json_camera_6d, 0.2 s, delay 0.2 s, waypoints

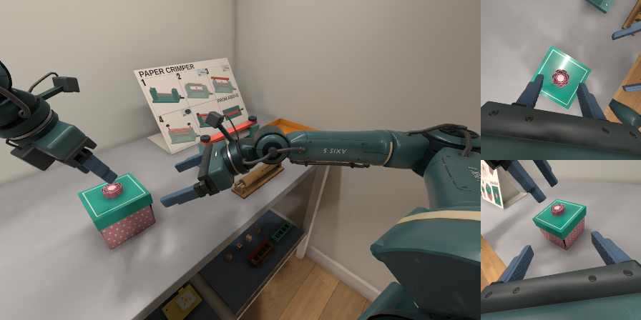R -133 45 433, -91 36 20, -2 -54 84, 100. L -274 21 399, 15 56 82, 91 26 -34, 58. Base. Camera 397, 0 -84 -55
{"right": {"position": [-0.133, 0.045, 0.433], "rotation": [-0.412, -0.764, -0.497, -0.022, -0.537, 0.843], "gripper": 0.100}, "left": {"position": [-0.274, 0.021, 0.399], "rotation": [0.398, -0.789, 0.468, 0.905, 0.255, -0.339], "gripper": 0.058}, "base": [0.000, 0.000, 0.000]}

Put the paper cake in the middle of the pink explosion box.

{"right": {"position": [-0.133, 0.046, 0.434], "rotation": [-0.420, -0.761, -0.495, -0.024, -0.535, 0.844], "gripper": 0.100}, "left": {"position": [-0.281, -0.041, 0.338], "rotation": [0.398, -0.790, 0.467, 0.904, 0.249, -0.349], "gripper": 0.058}, "base": [0.000, 0.000, 0.000]}
